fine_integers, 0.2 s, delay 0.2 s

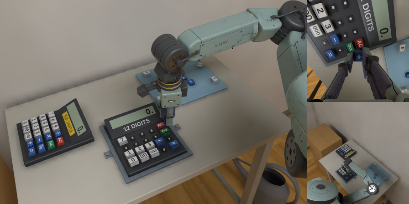R 552 206 895, 13 -4 -99, 95 -27 13, 20. Base. Camera -9 459 1510, 70 -26 -67, -38 -92 -4
55169,20586,89512,24192,18294,1213,2035,0,0,0

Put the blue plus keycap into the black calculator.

48139,25121,88241,20738,22013,1738,1474,2,12,5
